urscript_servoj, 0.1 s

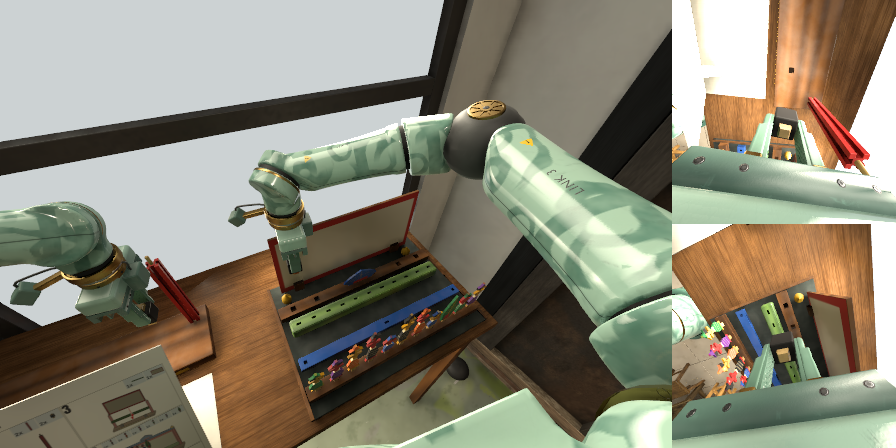R joints 95 15 -108 86 -111 87 -47, 466 -46 246, 1 0 -100, 100 2 1, 29. L joints 110 42 -130 104 117 -71 -14, 440 242 238, 0 0 -100, 100 2 0, 29. Torso joints 486. Base. Camera 105 -27 688, 69 -22 -69, -31 -95 0
servoj([1.6637, 0.2592, -1.8856, 1.4997, -1.9375, 1.5138, -0.8118]) # right
rq_move(188) # right
servoj([1.9148, 0.7375, -2.2604, 1.8213, 2.0363, -1.2456, -0.2357]) # left
rq_move(188) # left
set_torso([0.486])
set_base([0.000, 0.000, 0.0000])

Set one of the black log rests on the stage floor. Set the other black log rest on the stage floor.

servoj([1.6639, 0.2603, -1.8858, 1.5010, -1.9378, 1.5134, -0.8115]) # right
rq_move(255) # right
servoj([1.9151, 0.7366, -2.2603, 1.8216, 2.0364, -1.2457, -0.2345]) # left
rq_move(254) # left
set_base([-0.001, 0.045, 0.0234])
